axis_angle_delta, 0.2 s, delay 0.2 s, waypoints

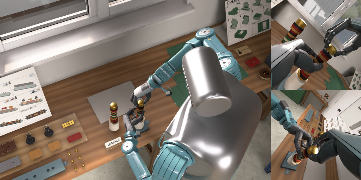R 352 -115 235, 1 0 -100, 70 71 0, 24, tips 15 27 124, 24 68 126, 6 65 124. L 351 -109 171, -13 -99 -4, -99 13 0, 12, tips 15 -29 124, 15 -66 125, 6 -45 63. Base. Camera -52 675 1558, 29 -51 -81, -84 -54 4

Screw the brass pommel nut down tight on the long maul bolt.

right position: 0.0 0.1 -0.1; rotation: -0.01 0.02 1.00 19.9; gripper: 2.9; thumb: 0.0 -0.3 0.0; index: 0.0 0.3 0.0; middle: 0.0 0.3 0.0
left position: 0.1 0.0 0.0; gripper: 0.0; thumb: 0.1 -1.6 -0.5; index: 0.3 1.7 -0.5; middle: 0.0 0.1 0.1
base: 0.0 0.0 0.0
